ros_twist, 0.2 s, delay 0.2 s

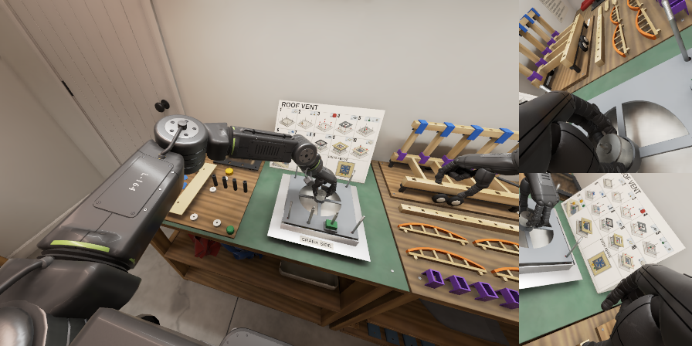R 539 -362 227, -1 0 -100, 81 58 0, 24, tips 13 14 105, 13 65 106, 5 37 62, -8 33 56, -18 32 50. L 558 -81 96, -2 -1 -100, -38 93 0, 24, tips 12 -21 104, 21 -57 105, 5 -57 104, -8 -36 47, -18 -35 43. Base. Camera 131 20 544, 71 19 -68, 26 -97 0

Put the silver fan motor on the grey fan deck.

right_twist: {linear: {x: 0.005, y: -0.001, z: -0.003}, angular: {x: 0.00, y: 0.00, z: 0.00}}
right_gripper: {position: 0.024}
right_thumb: {thumb_x: 0.000, thumb_y: 0.000, thumb_z: 0.000}
right_index: {index_x: 0.000, index_y: 0.000, index_z: 0.000}
right_middle: {middle_x: 0.000, middle_y: 0.000, middle_z: 0.000}
right_ring: {ring_x: 0.000, ring_y: 0.000, ring_z: 0.000}
right_little: {little_x: 0.000, little_y: 0.000, little_z: 0.000}
left_twist: {linear: {x: 0.003, y: 0.001, z: 0.008}, angular: {x: 0.00, y: 0.00, z: 0.00}}
left_gripper: {position: 0.027}
left_thumb: {thumb_x: -0.002, thumb_y: 0.027, thumb_z: 0.005}
left_index: {index_x: 0.002, index_y: -0.015, index_z: 0.003}
left_middle: {middle_x: 0.000, middle_y: -0.015, middle_z: 0.003}
left_ring: {ring_x: 0.000, ring_y: 0.000, ring_z: 0.000}
left_little: {little_x: 0.000, little_y: 0.000, little_z: 0.000}
cmd_vel: {linear: {x: 0.000, y: 0.000}, angular: {z: 0.00}}
